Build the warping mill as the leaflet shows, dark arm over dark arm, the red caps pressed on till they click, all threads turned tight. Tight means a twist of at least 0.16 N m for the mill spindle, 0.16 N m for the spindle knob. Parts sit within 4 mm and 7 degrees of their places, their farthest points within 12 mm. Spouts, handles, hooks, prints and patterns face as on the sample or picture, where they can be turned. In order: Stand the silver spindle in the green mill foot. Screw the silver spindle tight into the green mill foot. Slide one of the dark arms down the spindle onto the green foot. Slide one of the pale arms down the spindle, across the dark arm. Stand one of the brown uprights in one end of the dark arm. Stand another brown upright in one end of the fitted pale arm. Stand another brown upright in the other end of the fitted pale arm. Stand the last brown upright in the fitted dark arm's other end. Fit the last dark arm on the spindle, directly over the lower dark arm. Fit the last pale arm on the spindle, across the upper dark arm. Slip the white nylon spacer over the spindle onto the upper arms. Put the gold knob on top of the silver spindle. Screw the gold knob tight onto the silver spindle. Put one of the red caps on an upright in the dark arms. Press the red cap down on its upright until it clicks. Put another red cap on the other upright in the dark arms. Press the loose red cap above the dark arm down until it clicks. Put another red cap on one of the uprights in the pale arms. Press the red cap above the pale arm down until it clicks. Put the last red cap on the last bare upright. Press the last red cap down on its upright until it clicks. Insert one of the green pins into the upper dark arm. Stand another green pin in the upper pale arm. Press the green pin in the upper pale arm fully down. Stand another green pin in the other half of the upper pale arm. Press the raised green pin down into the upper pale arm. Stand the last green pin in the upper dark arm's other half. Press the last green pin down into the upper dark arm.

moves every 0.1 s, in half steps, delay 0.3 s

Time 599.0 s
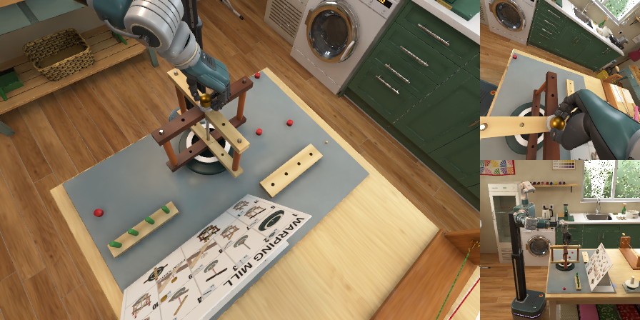C565 R491612345483598498598517513023t515527624i521565625m504566625r488561622l473564610e400541361

R504498498500590500500
R504498496500594500500
R504498496498600500500
R502498496498604502500
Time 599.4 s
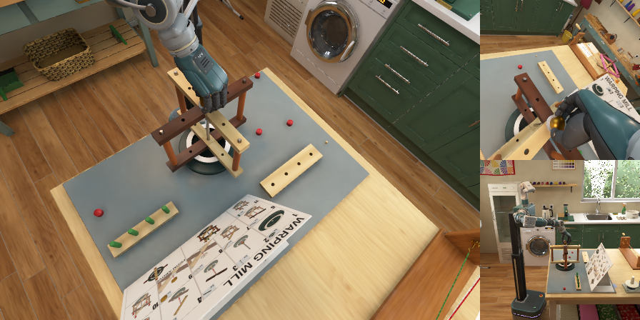C565 R492612345486599509585517450023t514527624i521565625m504566625r488561622l473564610e399537362

R500498496500606502500e557496482
R500498496500606500500
R498498498500606502500e563498486
R496498498500606502500
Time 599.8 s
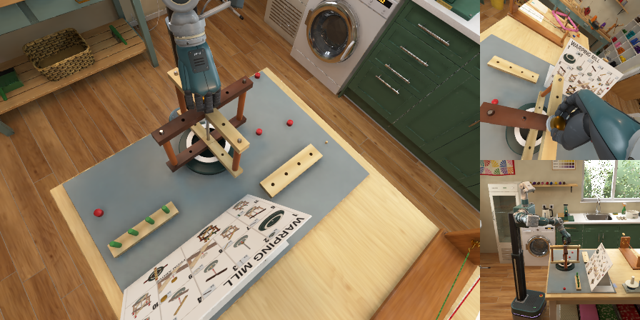C565 R492612344496598517530518406023t514528624i521565625m504566625r488561622l473564610e406537360

R496498500500606502500
R496498502500598502500e548510492
R496498502500582502500t505517495m501493498
R498498502500556502500
